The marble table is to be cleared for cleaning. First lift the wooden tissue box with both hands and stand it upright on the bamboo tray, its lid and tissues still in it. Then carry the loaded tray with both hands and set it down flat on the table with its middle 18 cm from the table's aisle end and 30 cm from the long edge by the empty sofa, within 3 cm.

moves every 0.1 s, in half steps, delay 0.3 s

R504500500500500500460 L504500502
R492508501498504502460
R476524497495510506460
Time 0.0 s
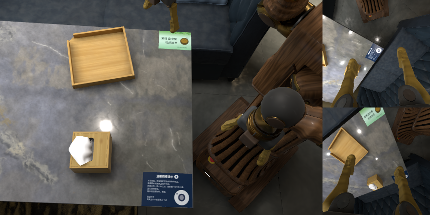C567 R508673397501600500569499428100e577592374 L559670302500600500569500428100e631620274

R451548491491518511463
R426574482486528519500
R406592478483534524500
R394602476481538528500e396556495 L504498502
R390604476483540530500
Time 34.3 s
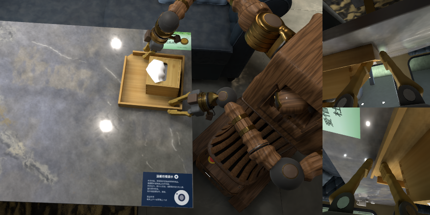C567 R498752419466594502493500400009e564700481 L521750359419559506493500400009e607709295

R502496502
R502490502 L502492502
R502482502 L502484502
R502468500 L502470502e501492492
R504458500 L504458500e501488490
R504458500 L504458500
R504466500 L504464502
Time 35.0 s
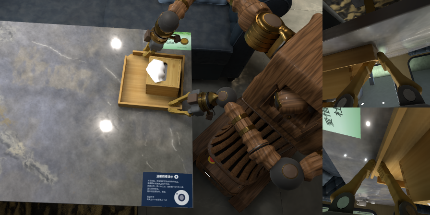C567 R497751419466594502493500400007e564700481 L521750359419559506493500400007e607709295

R502478502
R502484502 L502486502
hold
hold
hold
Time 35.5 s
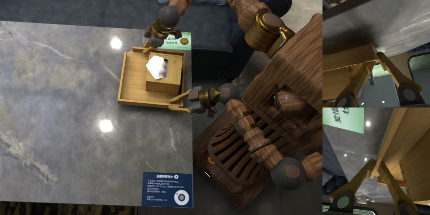C567 R498745419466594502493500400007e563701480 L521744359419559506493500400007e606706294

hold
R503492492 L503494492
R500488480 L500488480
R497478457 L496480459
R493472439 L493472439
R489468418 L489468418e527482437
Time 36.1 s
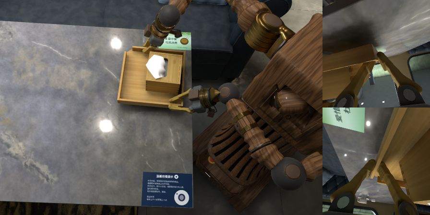C567 R497744419466594502493500400007e563701480 L521743359419559506493500400007e606705294

R489470402 L489470402e529486435
R486478392 L485478394e536492431
R486488388 L486490388e540498432
R486504388 L486504390e539504440
R488518392 L487520394e538514448
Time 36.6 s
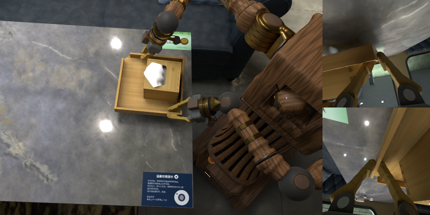C567 R495740407466594502493500400007e552697474 L519738347419559506493500400007e610702285

R488532404 L488534404
R491542419 L491544419
R494546441 L494548441
R498546462 L498546464
R500538480 L500538482
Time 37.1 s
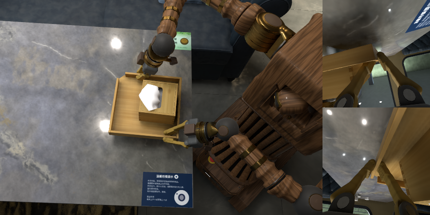C567 R492741385466594503493500400007e535691458 L516740325419559506493500400007e617702273

R503528492 L503530494
R502518498500498502500 L504518500
L504512502
R504502502
hold
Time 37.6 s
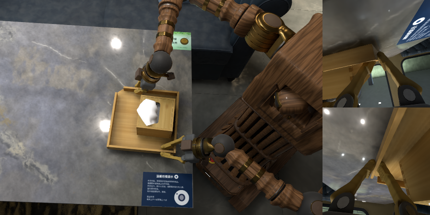C567 R491750377466594502493500400007e530690451 L514749317419559506493500400007e620706270

hold
hold
R504498502500500500537 L504500502500500500537
hold
hold
R502500502
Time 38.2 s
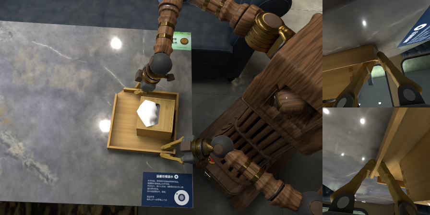C567 R491752377466594502493500400007e530690451 L514750317419559506493500400007e620707270

L504500502
hold
R502492502 L504492502
R502480502 L504480502e496498504
R505456507 L506456499e498480496
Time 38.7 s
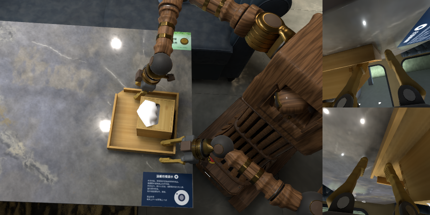C567 R491752377466594502493500400044e530690451 L515750317419558506493500400044e620707270

R508428515 L509430491e503466488
R517402526 L515404477e508444479
R524384539 L520384462e517428470
R529386545 L523386456e522428468
R525402543 L520400460e521442472
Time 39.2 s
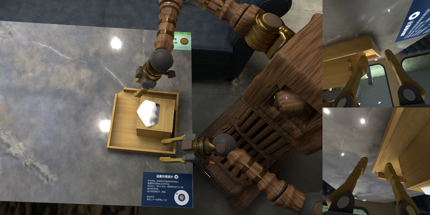C567 R491745378466594502493500400044e531690452 L515744316419558506493500400044e621704269

R521430532e498486496 L517430474e516464484
R512460519e491490487 L510460485
L507484495
hold
hold
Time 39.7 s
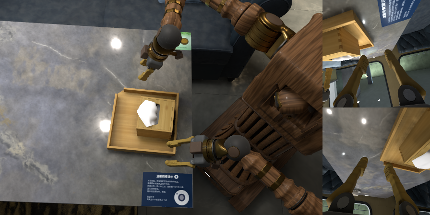C567 R496726385466594502493500400044e535688458 L518724308419558506493500400044e625691263

L504498502
R502498502
hold
hold
hold
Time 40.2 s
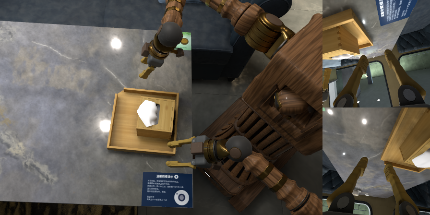C567 R496725385466594502493500400044e535688458 L518723308419558506493500400044e626690263

hold
hold
hold
hold
hold
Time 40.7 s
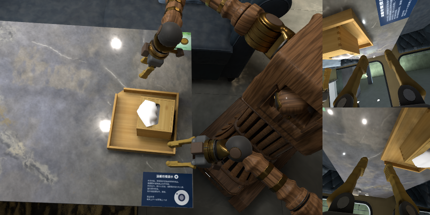C567 R496725385466594502493500400044e535688458 L518723308419558506493500400044e626690263

done
